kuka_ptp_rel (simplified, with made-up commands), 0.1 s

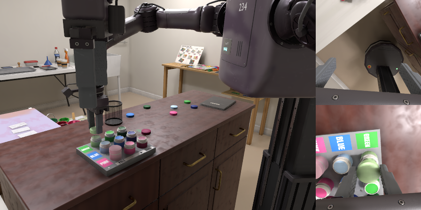R joints 92 31 -110 84 -71 3 104, 527 -164 89, 0 0 -100, 64 -77 0, 39. L joints -31 138 44 110 -76 38 146, 450 245 342, 0 0 -100, 0 -100 0, 110. Torso joints 843. Base. Camera 392 587 429, -10 -94 -32, -99 10 3

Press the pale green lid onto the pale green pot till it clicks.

R: GRIP(0.0)
